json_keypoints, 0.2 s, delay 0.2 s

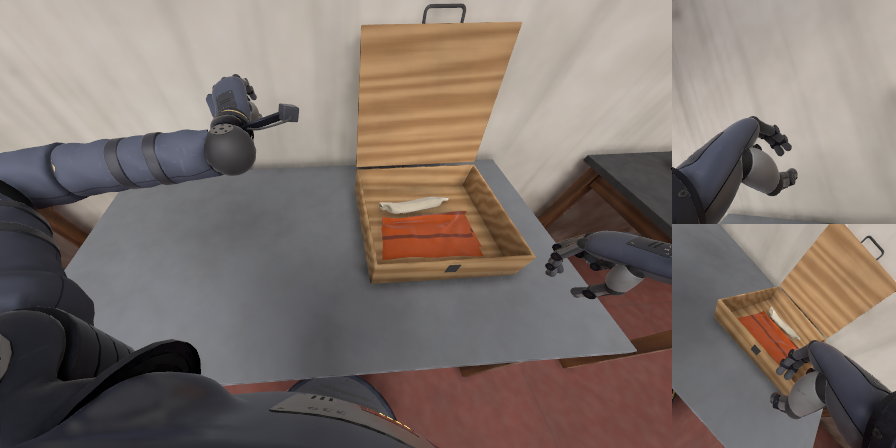R 398 -319 1054, 0 0 -100, 82 57 0, 26, tips 15 26 125, 24 67 125, 6 68 125, -10 40 66, -21 39 59. L 583 328 1181, 77 18 -62, -45 -53 -72, 27, tips 15 -26 124, 23 -68 125, 7 -67 125, -10 -40 66, -21 -39 59. Base. Head 15 52. Camera 124 20 1437, 59 16 -79, 26 -97 0
{"right": {"points": [398.6, -319.4, 1174.3, 379.2, -332.5, 1054.3, 417.2, -306.0, 1054.3], "thumb": [15.1, 26.1, 124.6], "index": [23.8, 67.1, 125.5], "middle": [6.0, 67.8, 125.1], "ring": [-10.1, 39.9, 66.5], "little": [-21.1, 39.1, 59.3]}, "left": {"points": [491.4, 307.0, 1255.5, 572.8, 316.0, 1164.8, 593.9, 340.7, 1198.1], "thumb": [15.2, -26.0, 124.2], "index": [23.3, -67.6, 125.4], "middle": [6.5, -67.5, 125.0], "ring": [-10.2, -40.4, 65.7], "little": [-21.3, -38.6, 59.2]}, "base": [0.0, 0.0, 0.000], "head": [0.261, 0.907]}

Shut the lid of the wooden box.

{"right": {"points": [397.1, -320.1, 1174.3, 377.8, -333.3, 1054.3, 416.1, -306.7, 1054.3], "thumb": [15.5, 26.1, 124.2], "middle": [6.0, 67.4, 125.9], "little": [-21.6, 38.8, 59.5]}, "left": {"points": [491.0, 305.8, 1256.8, 572.3, 315.0, 1166.0, 593.5, 339.7, 1199.6], "thumb": [15.2, -26.3, 123.9], "middle": [5.9, -68.0, 124.9], "ring": [-10.2, -40.5, 65.9], "little": [-21.0, -38.6, 59.1]}, "base": [-0.6, 0.0, -0.220], "head": [0.259, 0.905]}
